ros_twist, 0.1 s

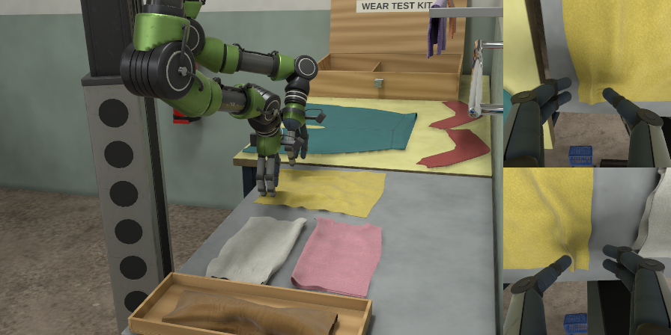R 212 8 850, 0 0 -100, -30 -95 0, 44, tips 0 -31 145, 12 30 146, -12 30 146. L 290 223 849, 1 1 -100, -39 -92 -1, 44, tips 0 31 145, 12 -30 147, -12 -30 147. Base. Camera 168 -1402 1405, 0 94 -34, 100 -2 -5

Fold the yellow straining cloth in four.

right_twist: {linear: {x: 0.038, y: -0.013, z: 0.012}, angular: {x: -0.04, y: -0.05, z: 0.68}}
right_gripper: {position: 0.044}
right_thumb: {thumb_x: 0.000, thumb_y: 0.000, thumb_z: 0.000}
right_index: {index_x: 0.000, index_y: 0.000, index_z: 0.000}
right_middle: {middle_x: 0.000, middle_y: 0.000, middle_z: 0.000}
left_twist: {linear: {x: 0.039, y: -0.010, z: 0.010}, angular: {x: 0.09, y: -0.11, z: -0.65}}
left_gripper: {position: 0.044}
left_thumb: {thumb_x: 0.000, thumb_y: 0.000, thumb_z: 0.000}
left_index: {index_x: 0.000, index_y: 0.000, index_z: 0.000}
left_middle: {middle_x: 0.000, middle_y: 0.000, middle_z: 0.000}
cmd_vel: {linear: {x: 0.000, y: 0.000}, angular: {z: 0.00}}
